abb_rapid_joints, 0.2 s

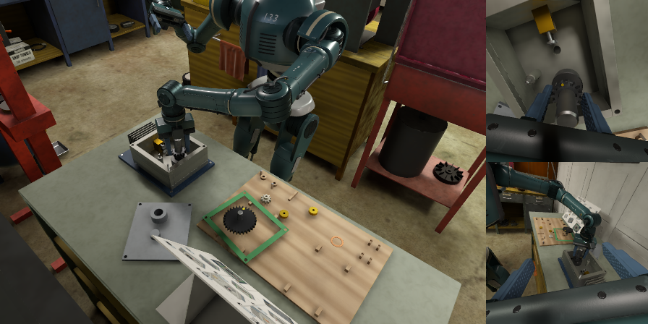R joints -1 43 34 135 -59 82 -57, 307 -213 347, 26 93 -25, 90 -14 41, 110. L joints 83 19 -96 84 -96 81 -45, 490 52 94, 0 0 -100, -94 35 0, 47. Torso joints 474. Base. Camera 869 782 800, -49 -54 -69, -76 65 3
T_ROB_R: MoveAbsJ [-0.9,43.2,34.4,135.1,-59.1,82.1,-56.7], vmax, fine, tool0;
T_ROB_R: g_MoveTo 110.0;
T_ROB_L: MoveAbsJ [83.0,19.3,-96.0,83.7,-95.8,80.9,-45.3], vmax, fine, tool0;
T_ROB_L: g_MoveTo 47.3;
Set_torso [473.9];
Set_base [0.0,0.0,0.0];

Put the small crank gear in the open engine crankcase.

T_ROB_L: MoveAbsJ [82.4,19.1,-96.3,83.3,-96.4,80.3,-45.3], vmax, fine, tool0;
T_ROB_L: g_MoveTo 41.4;
